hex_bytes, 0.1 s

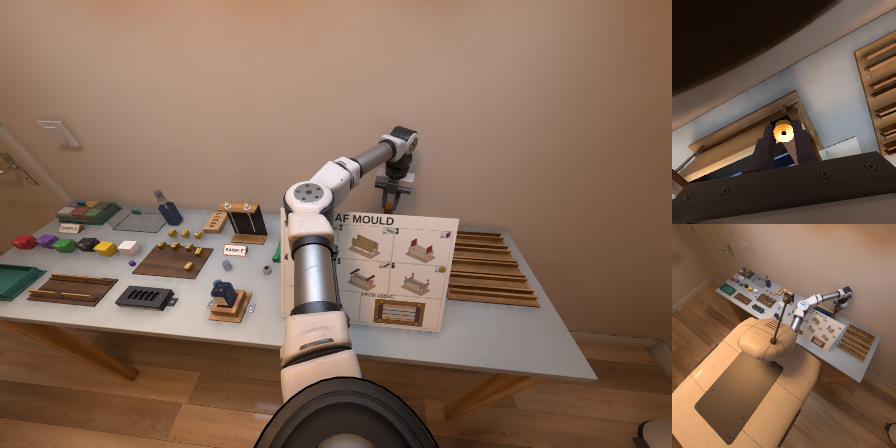R 180 495 621, -1 100 0, 94 1 -34, 24. Base. Camera 1486, 0 68 73, 100 0 0

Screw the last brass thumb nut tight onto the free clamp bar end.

7FF8008007F980B843ABE800800800
